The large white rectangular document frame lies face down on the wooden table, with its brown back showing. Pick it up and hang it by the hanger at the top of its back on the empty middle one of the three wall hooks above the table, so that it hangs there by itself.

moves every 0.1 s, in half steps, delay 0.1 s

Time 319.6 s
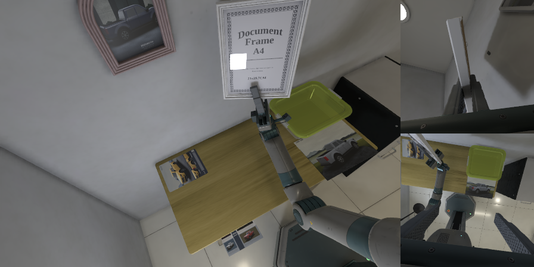C556 R620546364500600500590500544128e698507346 L531629384468407516509514599015e576702290

L487474538491454502500
L489474538491456502500
L487474538493456502500e505460560
L487474536493458502500e501458561
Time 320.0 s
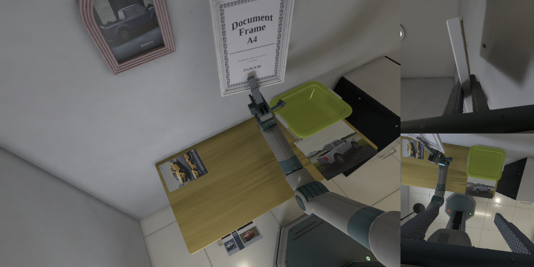C556 R620546364500600500590500544128e698507346 L528625391465407512480519596015e580696302

L489476530495462503500e497460551
L491480522495472503500
L497486511498484501500
hold
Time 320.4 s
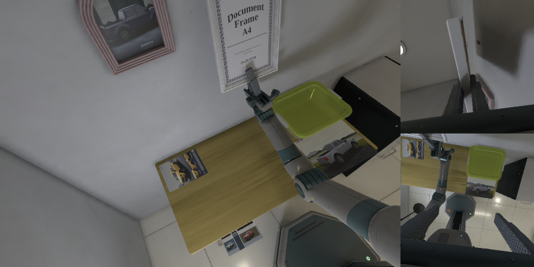C556 R620547364500600500590500544128e698507346 L526622397465407508459523588015e580690311

L501494498500498500500
hold
hold
hold
hold
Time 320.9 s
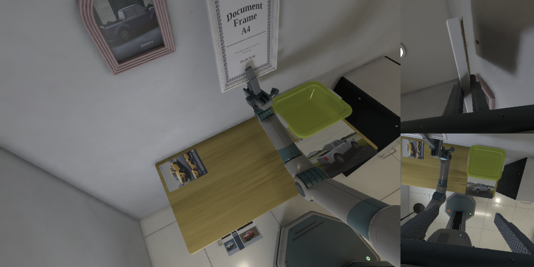C556 R620546364500600500590500544128e698507346 L526622398464407508458523588015e580689313

L499496496
hold
L498496493
hold
L499494496
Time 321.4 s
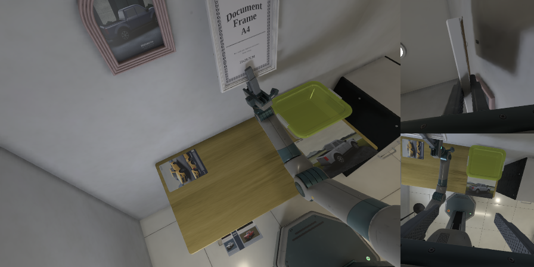C556 R620546364500600500590500544128e698507346 L526622397464407508458523588015e580689312

hold
hold
L490494518
L480492540
L472492552501500502500
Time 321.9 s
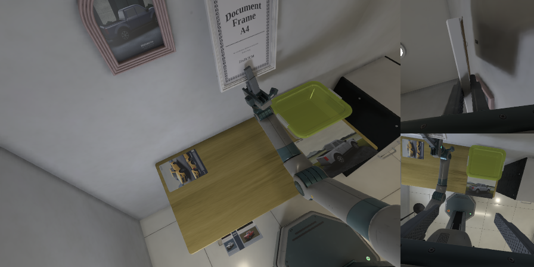C556 R620546364500600500590500544128e698507346 L525622399464407507458523588015e580688313

L473492548
L480494538
L486494525
L495500511
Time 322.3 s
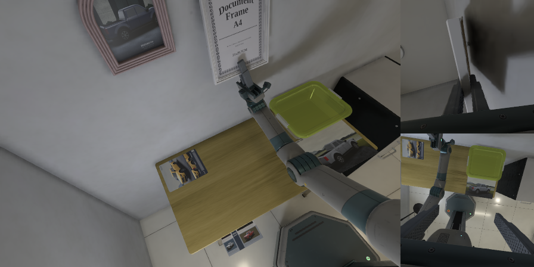C556 R619547364500600500590500544128e698507346 L520622408465407507457523588015e573679322

L498504501
L501508498
L501508498
L501508498
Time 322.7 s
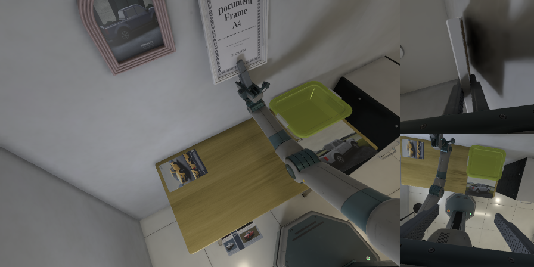C556 R620546364500600500590500544128e698507346 L520624409465406507458522588015e572676325

L501508496
hold
hold
L501498498
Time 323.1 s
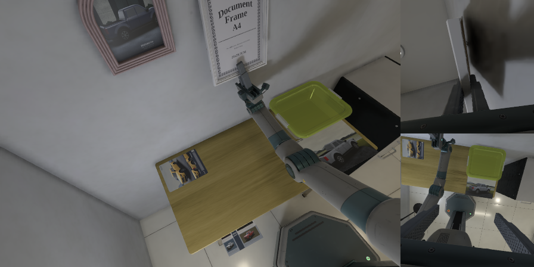C556 R620546364500600500590500544128e698507346 L520625409465406506457522588015e572676325

hold
hold
L501500498499500498510
L501500498499500498505
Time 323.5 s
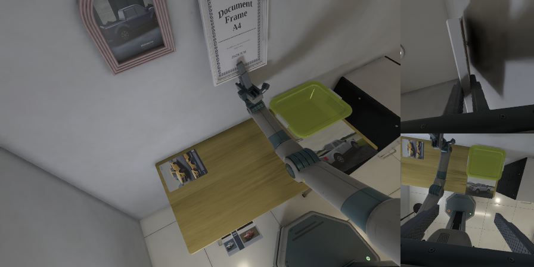C556 R620546364500600500590500544128e698507346 L520625409465406506457522588015e571676325

hold
hold
L501498496500500500520
hold
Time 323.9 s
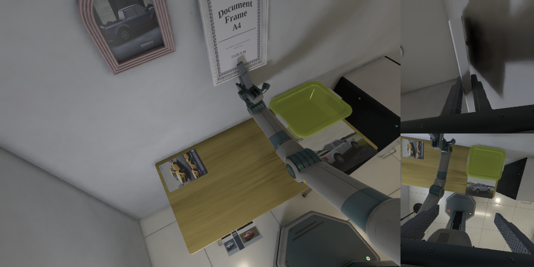C556 R620546364500600500590500544128e698507346 L520625410465407507458523588023e572676325

hold
L499498496
L499498496500500500525
L501502496498500499500
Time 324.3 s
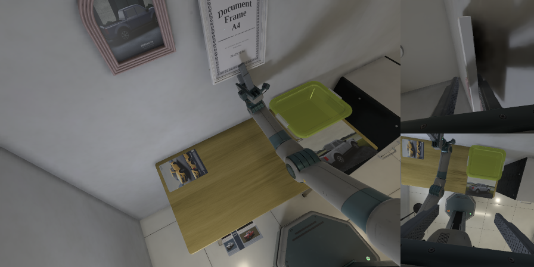C556 R620546364500600500590500544128e698507346 L520625409465407507458522588055e572676325

L501506496496500499525
L501508496
L501510496496500499522
L501518498494500498500
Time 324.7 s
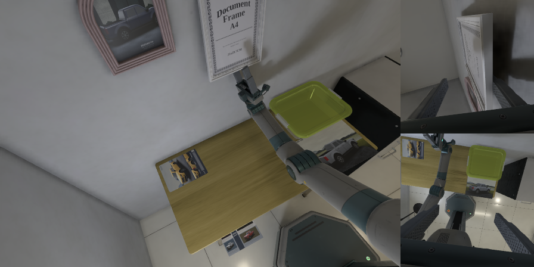C556 R620546364500600500590500544128e698507346 L520627409464407508458524587105e572677324

L501530498493500496500
L501548498489500495500
L501566498486500492500
L503578490482500490500
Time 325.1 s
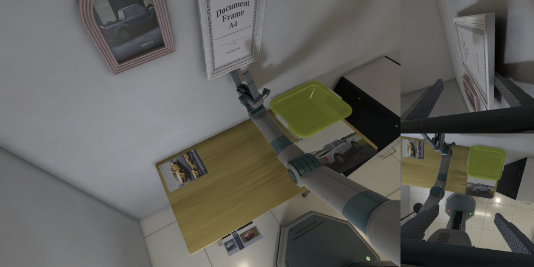C556 R620546364500600500590500544128e698507346 L520635410461409515459532585112e574681320

L509576478484500491500
L527560443489500495500
L543542411
L555532387e555578385
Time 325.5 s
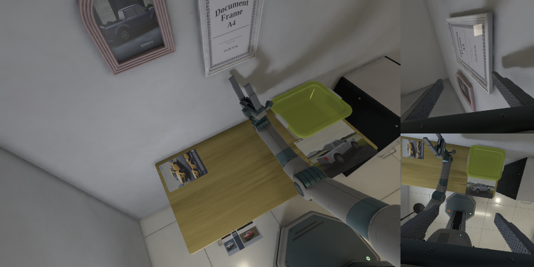C556 R620546364500600500590500544128e698507346 L522646404457412522460540583112e579688313

L556526381e536570379
L549522398e523552396
L536518421
L522510454
